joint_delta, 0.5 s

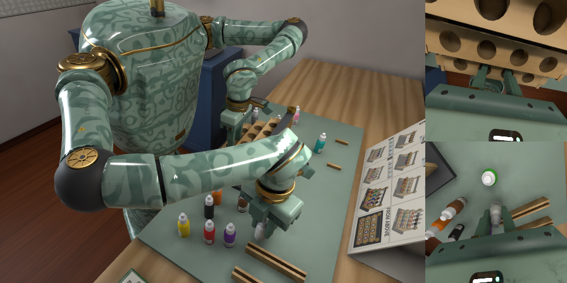R joints 99 41 -87 90 122 -109 9, 565 -227 877, 0 0 -100, 97 -26 0, 24. L joints 110 14 -100 118 121 -95 133, 373 4 880, 0 0 -100, 0 -100 0, 36. Torso joints 227. Base. Camera 621 -536 1347, -40 67 -63, 85 53 2

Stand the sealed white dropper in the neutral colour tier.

R636457464517640437697494 L552603589587592417306500 B500500500
